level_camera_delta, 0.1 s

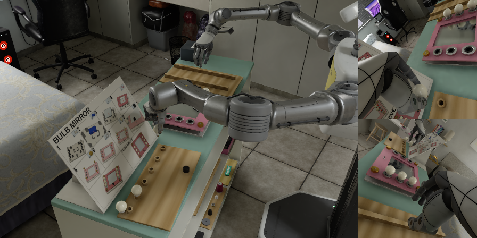R 112 793 1568, -11 98 -13, -61 -17 -77, 36, tips 14 25 134, 26 77 136, 6 76 135, -11 44 71. L -85 805 1064, 0 100 0, 41 0 -91, 17, tips 15 -26 134, 16 -70 135, 7 -48 67, -11 -46 60. Base. Camera 1740, 0 59 81, 100 1 0

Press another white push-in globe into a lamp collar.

R500500500500500500501t500499500m500501501r500500500 L511500553500503500485t502475492i504525490m500500501r500501501 B500500500
